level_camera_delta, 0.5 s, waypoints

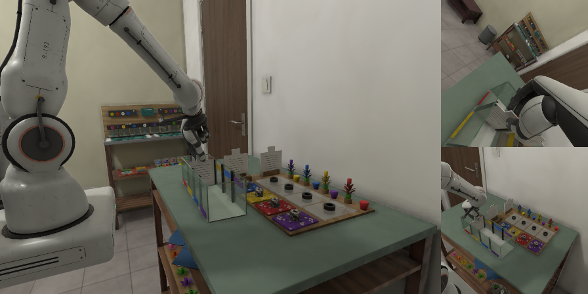R -89 220 952, 30 94 15, -35 -4 93, 15, tips 21 48 176, 34 84 178, 9 84 178, -14 57 93, -30 56 82. Base. Camera 353, -1 19 98, 100 4 0

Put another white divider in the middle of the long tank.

R524465508500499500501t500500500i500500500m500500500r500500501l500500502
